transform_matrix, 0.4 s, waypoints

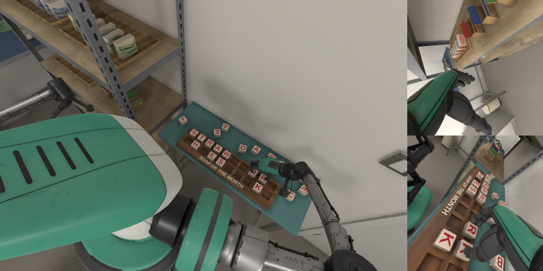R 358 -365 72, 4 1 -100, 30 95 2, 52, tips 14 13 124, 24 80 126, 6 80 125, -10 41 64, -22 40 57. L 265 546 220, -43 57 -70, -90 -35 27, 96, tips 15 12 123, 21 -106 124, 4 -106 125, -13 -107 122, -28 -104 102. Base. Camera -17 -186 879, 50 14 -85, 35 -94 5
right matrix: -0.952 0.304 0.035 0.358 0.304 0.952 0.009 -0.365 -0.031 0.019 -0.999 0.072; gripper: 0.052; thumb: 0.014 0.013 0.124; index: 0.024 0.080 0.126; middle: 0.006 0.080 0.125; ring: -0.010 0.041 0.064; little: -0.022 0.040 0.057
left matrix: 0.087 -0.898 -0.431 0.265 -0.741 -0.348 0.575 0.546 -0.666 0.270 -0.695 0.220; gripper: 0.096; thumb: 0.015 0.012 0.123; index: 0.021 -0.106 0.124; middle: 0.004 -0.106 0.125; ring: -0.013 -0.107 0.122; little: -0.028 -0.104 0.102
base: 0.000 0.000 0.000

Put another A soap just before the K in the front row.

right matrix: -0.945 0.325 0.019 0.508 0.325 0.946 0.010 -0.330 -0.015 0.016 -1.000 0.060; thumb: 0.015 0.013 0.124; ring: -0.010 0.040 0.066; little: -0.021 0.039 0.060
left matrix: 0.087 -0.898 -0.432 0.266 -0.741 -0.348 0.575 0.546 -0.666 0.270 -0.695 0.220
